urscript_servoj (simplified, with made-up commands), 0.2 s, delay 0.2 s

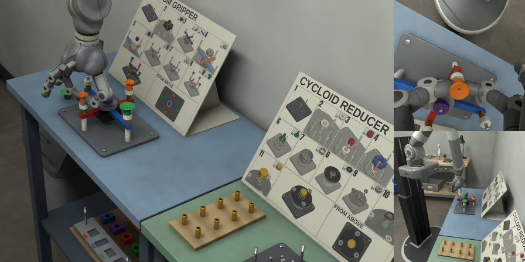R joints -5 36 14 137 -13 13 -113, 367 128 102, -9 8 -99, -71 69 12, 12, tips 0 -20 158, 30 95 176, 0 15 161, -30 105 172. Torso joints 920. Camera 224 -1316 962, 25 80 -55, 96 -27 5
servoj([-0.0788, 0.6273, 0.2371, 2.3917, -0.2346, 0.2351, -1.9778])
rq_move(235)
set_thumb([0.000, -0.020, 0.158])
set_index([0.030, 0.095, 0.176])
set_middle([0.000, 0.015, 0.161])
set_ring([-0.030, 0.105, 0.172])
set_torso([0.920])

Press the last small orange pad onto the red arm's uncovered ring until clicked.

servoj([-0.0855, 0.6411, 0.2297, 2.3890, -0.2354, 0.2209, -1.9715])
rq_move(255)
set_thumb([0.000, -0.014, 0.155])
set_middle([0.000, 0.003, 0.155])
set_ring([-0.030, 0.108, 0.170])
